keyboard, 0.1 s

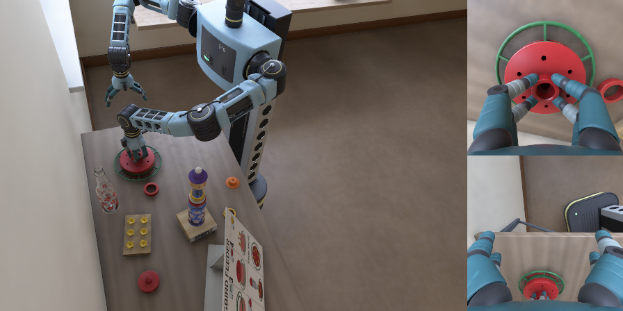R -359 1051 1136, 0 100 0, 93 0 37, 112, tips 19 -78 124, 19 78 124, -19 78 124, -19 -78 123. L -276 1111 879, 0 100 0, 66 0 -75, 16, tips 19 16 129, 19 -16 129, -19 -17 129, -19 17 129. Base. Camera 1162, 8 77 63, 99 -10 0

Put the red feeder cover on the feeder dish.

L> f2 x15 thumb 0 -2 -1 index -1 3 -2 middle -1 3 -2 ring -1 -3 -2
